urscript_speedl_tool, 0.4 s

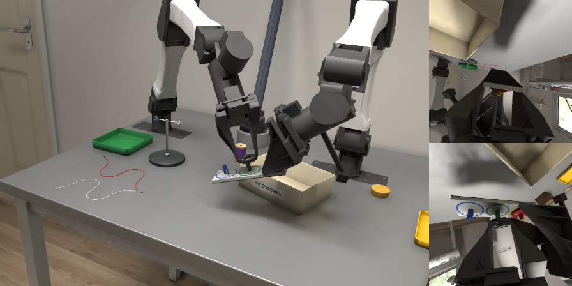R 79 325 758, 29 71 -64, 95 -28 12, 38. L 128 342 741, -77 59 24, -31 -1 -95, 54. Camera 1257, 2 37 93, 100 -4 0

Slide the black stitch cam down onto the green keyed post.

speedl(in_tool([0.009, -0.004, 0.009, 0.01, 0.02, -0.03]), a=5) # right
rq_move(161) # right
speedl(in_tool([0.000, 0.000, 0.000, 0.00, 0.00, 0.00]), a=5) # left
rq_move(107) # left
